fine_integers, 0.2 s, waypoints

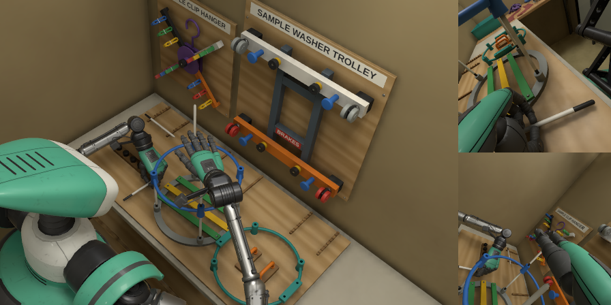R 415 -48 1160, 23 40 -89, 38 80 46, 29, tips 55 104 75, 27 143 97, 4 153 102, -17 145 98, -40 122 85. L 442 207 844, -16 0 -99, 0 100 0, 0, tips 17 -36 106, 19 -54 108, 6 -45 64, -10 -42 58, -22 -41 52. Base. Camera -187 -659 2204, 51 43 -75, 69 -73 6
41507,-4794,115968,6505,28535,6892,2913,5506,10387,7460,2707,14306,9657,441,15295,10217,-1742,14457,9757,-3983,12243,8534,44215,20691,84387,-61,-29798,-27,0,1727,-3622,10575,1919,-5403,10765,649,-4456,6416,-1038,-4161,5771,-2175,-4128,5248,0,0,0

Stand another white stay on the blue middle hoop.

41497,-4803,115959,6505,28533,6892,2918,5516,10381,7463,2702,14307,9654,386,15259,10279,-1735,14469,9744,-3979,12320,8462,44178,20679,87321,-63,-29882,-37,62,1831,-4473,10225,2019,-4652,10365,649,-4456,6516,-976,-4121,5786,-2122,-4128,5237,10,6,1
